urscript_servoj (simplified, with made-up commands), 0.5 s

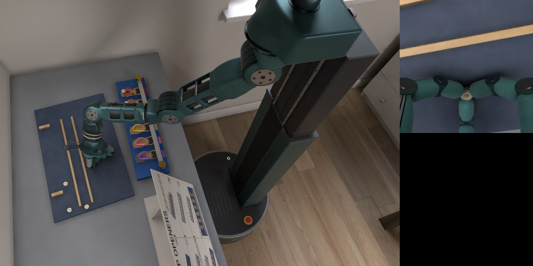R joints 16 37 47 40 -75 99, 591 -74 6, 0 0 -100, -53 -85 0, 11, tips 0 -13 136, 12 7 136, -12 7 136. Torso joints 714. Base. Camera 419 488 1135, -19 -46 -87, -97 24 9
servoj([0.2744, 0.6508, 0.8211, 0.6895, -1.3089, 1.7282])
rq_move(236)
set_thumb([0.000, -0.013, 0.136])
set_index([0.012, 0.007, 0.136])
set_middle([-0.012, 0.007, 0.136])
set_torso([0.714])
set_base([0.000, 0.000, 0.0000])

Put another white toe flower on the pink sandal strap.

servoj([0.2967, 0.5268, 1.1713, 0.6742, -1.5046, 1.8351])
rq_move(255)
set_thumb([0.000, -0.011, 0.135])
set_index([0.009, 0.005, 0.134])
set_middle([-0.009, 0.005, 0.134])
set_base([0.000, 0.000, 0.0002])
